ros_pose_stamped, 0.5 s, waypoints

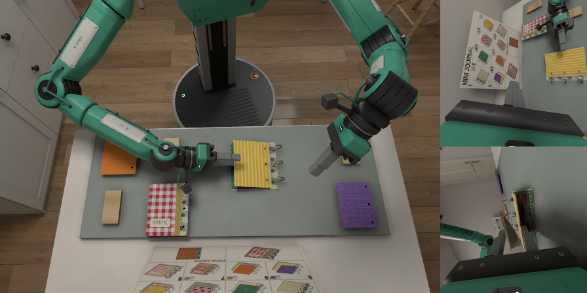R 574 -126 60, 24 93 -27, -8 -26 -96, 37. L 727 12 287, 28 -64 -71, -73 34 -59, 0. Base. Camera 883 -230 953, -38 8 -92, 29 96 -4
right_pose: {position: {x: 0.5739, y: -0.1262, z: 0.0597}, orientation: {x: -0.789, y: 0.106, z: -0.072, w: 0.601}}
right_gripper: {position: 0.0366}
left_pose: {position: {x: 0.7272, y: 0.0123, z: 0.2867}, orientation: {x: 0.435, y: -0.817, z: 0.378, w: 0.027}}
left_gripper: {position: 0.0000}
base: {forward: 0.0000, left: 0.0000, turn_left: 0.000}

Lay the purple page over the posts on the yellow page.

right_pose: {position: {x: 0.5826, y: -0.1337, z: 0.0859}, orientation: {x: -0.790, y: 0.106, z: -0.073, w: 0.600}}
right_gripper: {position: 0.0381}
left_pose: {position: {x: 0.7269, y: 0.0120, z: 0.2869}, orientation: {x: 0.435, y: -0.817, z: 0.379, w: 0.027}}
left_gripper: {position: 0.0001}
base: {forward: -0.0002, left: -0.0001, turn_left: 0.000}
